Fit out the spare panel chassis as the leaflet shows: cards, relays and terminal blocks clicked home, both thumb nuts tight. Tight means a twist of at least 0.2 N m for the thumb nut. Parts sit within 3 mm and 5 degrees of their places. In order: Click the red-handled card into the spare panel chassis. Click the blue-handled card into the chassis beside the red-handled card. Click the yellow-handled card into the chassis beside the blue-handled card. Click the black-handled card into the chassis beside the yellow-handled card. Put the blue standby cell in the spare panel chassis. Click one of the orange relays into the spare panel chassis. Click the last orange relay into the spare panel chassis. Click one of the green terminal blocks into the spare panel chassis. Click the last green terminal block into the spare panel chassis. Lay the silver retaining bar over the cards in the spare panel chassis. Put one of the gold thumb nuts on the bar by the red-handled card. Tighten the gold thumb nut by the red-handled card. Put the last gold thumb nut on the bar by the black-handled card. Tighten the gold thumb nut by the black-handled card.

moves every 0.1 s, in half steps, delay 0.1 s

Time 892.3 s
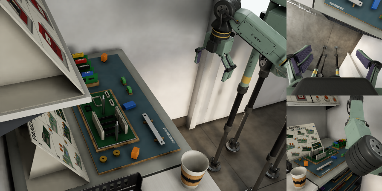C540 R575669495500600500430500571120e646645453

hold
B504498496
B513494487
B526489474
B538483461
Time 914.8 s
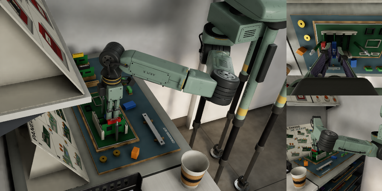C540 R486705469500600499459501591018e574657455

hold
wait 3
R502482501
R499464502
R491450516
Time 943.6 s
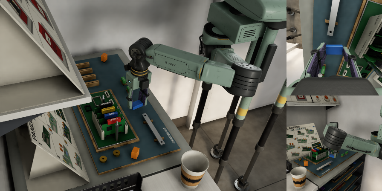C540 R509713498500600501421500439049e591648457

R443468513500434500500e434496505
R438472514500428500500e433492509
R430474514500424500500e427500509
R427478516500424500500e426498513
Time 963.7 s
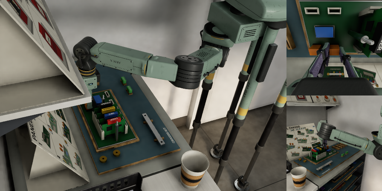C540 R462716495500600500541500409027e547652466

R500506500
R500498500
R500496500
hold
hold
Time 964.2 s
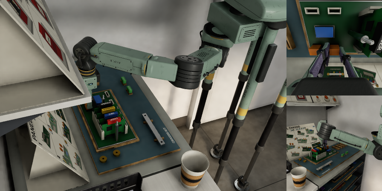C540 R462716495500600500541500409027e547652466

R499498502500500500515
R500500500500500500508
hold
hold
hold
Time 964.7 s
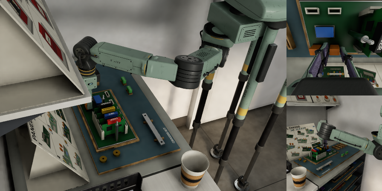C540 R462716495500600500541500409035e547652466

hold
hold
R500476500
R501456504500502500500
R510454517500506500500
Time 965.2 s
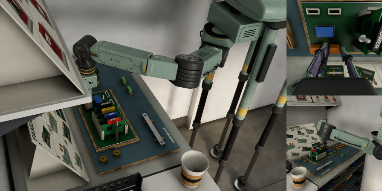C540 R462713495500600500541500409035e547651466

R521468530500516500500
R530484543500536500500
R533498553500554500500
R539508562501564498500
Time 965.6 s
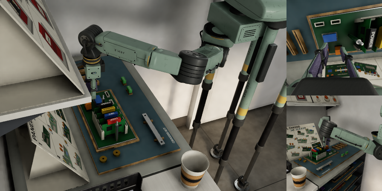C540 R467708504500600500517500402035e550647466

R544512568501566498500
R548512575500568500500
R547512573500566500500
R548514575501568498500
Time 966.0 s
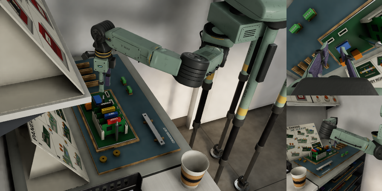C540 R477710519499600499469499405035e550649465

R548514575501566498500
R548514575502566499500
R547514573502566501500
R543514570500562500500e473522507
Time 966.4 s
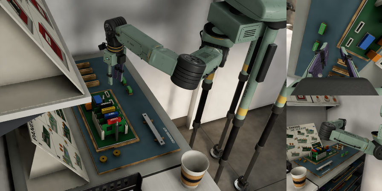C540 R486713532500600500432500427035e548651466

R539512562501554498500
R531508548501542498500
R521506530501528498500
R510502515502514501500
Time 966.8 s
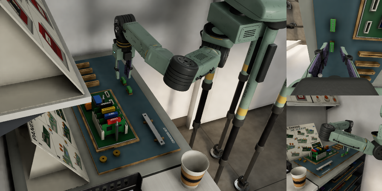C540 R494715544500600499410499456035e543654468

hold
R500500500
hold
hold
hold
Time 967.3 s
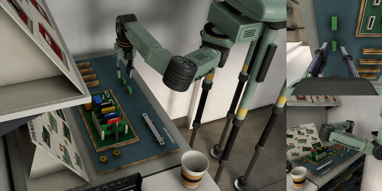C540 R495715545499600500409500459035e542655468

hold
R500514500
R501528498
R500532500
R500528500499500498500
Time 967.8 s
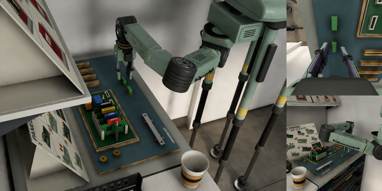C540 R495718545499600500409500459035e542656468

R500516500
R500506500500500500500
hold
R500500500500500500465
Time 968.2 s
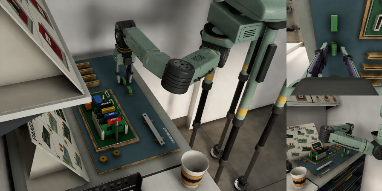C540 R495722545500600500409500459035e541658468

hold
hold
hold
hold
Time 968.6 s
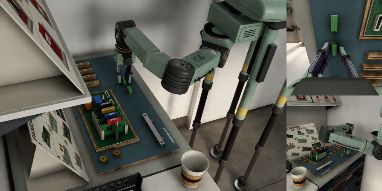C540 R495722545500600500409500459025e541658468

hold
hold
hold
hold
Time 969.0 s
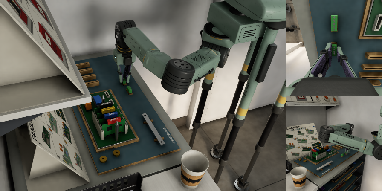C540 R495722545500600500409500459013e541658468

hold
R500486500
R499472496
R488466476
R473470453
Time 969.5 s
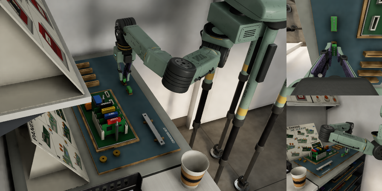C540 R494717543500600500409500459013e542656467

R457474428
R449478414
R451484412
R455494420
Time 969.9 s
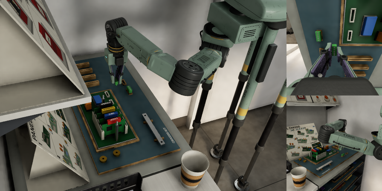C540 R484712527501600500409501459013e548657464

R466508441
R480520466
R492516485
hold
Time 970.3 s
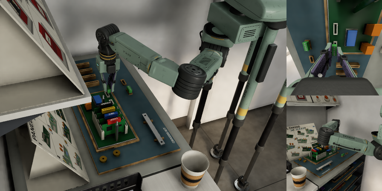C540 R479715518501600500409501459013e550659463

hold
hold
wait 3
R498508501
R498516501
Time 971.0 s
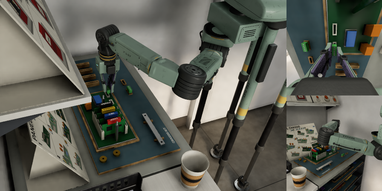C540 R479715518500600500409500459013e550659463

R498520501
R500518500
R500520500
R500526500500500500500
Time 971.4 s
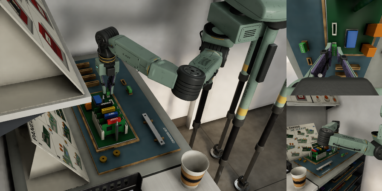C540 R479718518500600500409500459013e549661462

hold
hold
R500504500
R500498500
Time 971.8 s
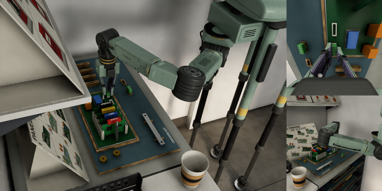C540 R479719518500600499409500459013e549661462

R500496500
hold
hold
R499498502500500500514
R499500502500500500508
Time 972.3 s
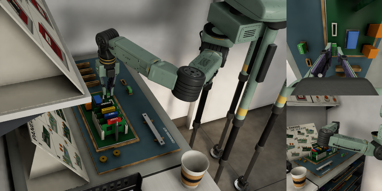C540 R479719518500600500409500459013e549661462

hold
hold
hold
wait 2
R501482498
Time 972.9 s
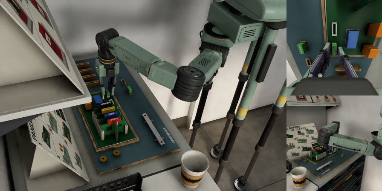C540 R479719518500600500409500459021e549661462

R504464501
R516460509
R535468518500500500513
R559484528
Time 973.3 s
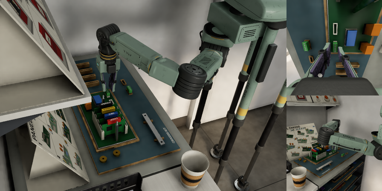C540 R480713519500600500409500459021e550658462

R576498535
R577508535
R568514533
R551518524
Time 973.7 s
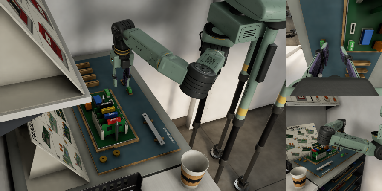C540 R496712526499600499409499459034e558656460

R533518517
R516512509
hold
hold
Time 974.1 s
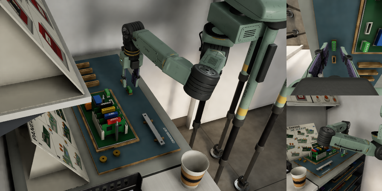C540 R502715529500600500409499459034e559656459

hold
hold
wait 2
R501514498
R501530498
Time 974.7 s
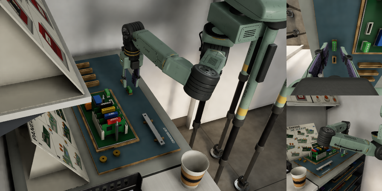C540 R502715529500600500409500459034e559656459

R501534498
R500528500
R500516500
hold
